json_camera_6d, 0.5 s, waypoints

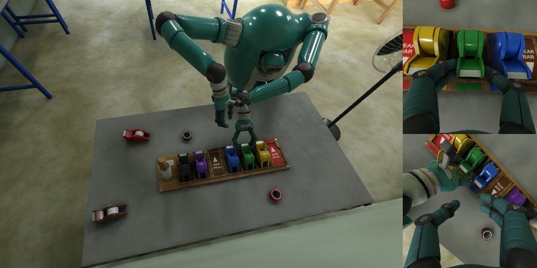R 116 -60 822, 27 67 69, -53 70 -48, 36, tips 0 -27 145, 12 26 146, -12 26 146. L 218 64 927, 9 95 30, -98 13 -12, 43, tips 0 31 146, 12 -29 146, -12 -29 146. Base. Camera 879, 3 -50 -87
{"right": {"position": [0.116, -0.060, 0.822], "rotation": [0.802, 0.241, -0.547, -0.534, 0.699, -0.475], "gripper": 0.036, "thumb": [0.000, -0.027, 0.145], "index": [0.012, 0.026, 0.146], "middle": [-0.012, 0.026, 0.146]}, "left": {"position": [0.218, 0.064, 0.927], "rotation": [0.157, 0.282, -0.946, -0.983, 0.133, -0.123], "gripper": 0.043, "thumb": [0.000, 0.031, 0.146], "index": [0.012, -0.029, 0.146], "middle": [-0.012, -0.029, 0.146]}, "base": [0.000, 0.000, 0.000]}

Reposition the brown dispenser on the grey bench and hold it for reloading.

{"right": {"position": [0.115, -0.061, 0.822], "rotation": [0.802, 0.241, -0.547, -0.534, 0.699, -0.475], "gripper": 0.035, "thumb": [0.000, -0.027, 0.145], "index": [0.012, 0.025, 0.146], "middle": [-0.012, 0.025, 0.146]}, "left": {"position": [0.219, 0.050, 0.923], "rotation": [0.157, 0.283, -0.946, -0.983, 0.134, -0.123], "gripper": 0.045, "thumb": [0.000, 0.031, 0.146], "index": [0.012, -0.030, 0.146], "middle": [-0.012, -0.030, 0.146]}, "base": [0.000, 0.000, 0.000]}
